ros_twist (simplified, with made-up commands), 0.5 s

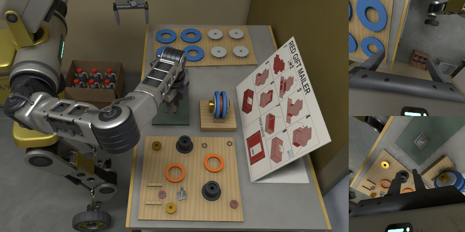R 439 -135 144, 0 0 -100, 66 75 0, 30. L 323 351 142, 0 0 -100, -100 5 0, 110. Base. Camera 364 -737 909, 8 59 -80, 99 -12 0

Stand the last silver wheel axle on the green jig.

right_twist: {linear: {x: -0.005, y: -0.225, z: -0.013}, angular: {x: 0.00, y: 0.01, z: -0.24}}
right_gripper: {position: 0.030}
left_twist: {linear: {x: 0.000, y: 0.000, z: 0.000}, angular: {x: 0.00, y: 0.00, z: 0.00}}
left_gripper: {position: 0.110}
cmd_vel: {linear: {x: 0.000, y: 0.000}, angular: {z: 0.000}}
